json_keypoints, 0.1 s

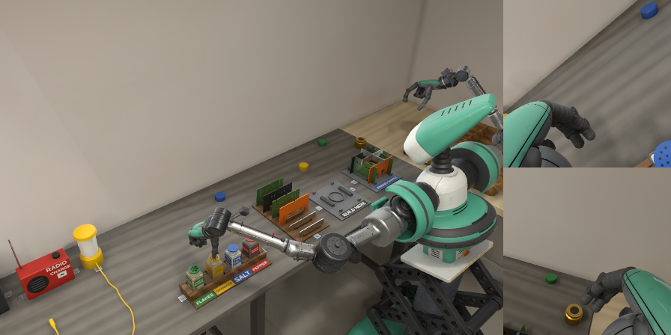R 446 -358 301, 14 45 -88, 99 -5 13, 60, tips 16 9 125, 24 84 125, 6 84 125, -10 41 66, -22 39 59. L 415 721 116, 0 -1 -100, -100 -1 0, 53, tips 15 -13 124, 24 -80 126, 6 -80 125, -10 -40 66, -22 -39 60. Base. Camera -499 1246 1130, 66 -51 -56, -61 -79 0
{"right": {"points": [428.9, -412.4, 406.6, 406.1, -356.1, 295.7, 485.4, -359.9, 306.3], "thumb": [15.5, 9.3, 124.6], "index": [24.2, 84.4, 125.1], "middle": [6.4, 84.4, 125.2], "ring": [-9.8, 40.5, 65.6], "little": [-21.5, 39.3, 59.3]}, "left": {"points": [414.5, 721.6, 235.6, 378.4, 720.7, 115.5, 451.0, 721.1, 115.6], "thumb": [14.5, -12.5, 124.5], "index": [24.1, -80.2, 125.7], "middle": [5.8, -80.0, 125.5], "ring": [-10.1, -40.0, 66.1], "little": [-21.6, -38.8, 60.0]}, "base": [0.0, 0.0, 0.000]}

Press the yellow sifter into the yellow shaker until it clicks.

{"right": {"points": [429.0, -412.5, 406.5, 406.0, -356.1, 295.5, 485.7, -360.0, 306.2], "thumb": [15.1, 8.6, 124.6], "index": [24.2, 83.8, 125.1], "middle": [6.4, 84.3, 124.9], "ring": [-9.9, 40.5, 65.7], "little": [-20.7, 39.4, 59.5]}, "left": {"points": [413.7, 721.7, 227.3, 377.5, 720.8, 107.2, 450.2, 721.2, 107.3], "thumb": [14.8, -12.9, 124.5], "index": [24.1, -80.8, 125.7], "middle": [5.8, -80.1, 125.4], "ring": [-10.2, -40.1, 66.1], "little": [-21.3, -38.8, 60.1]}, "base": [0.2, 0.0, 0.000]}
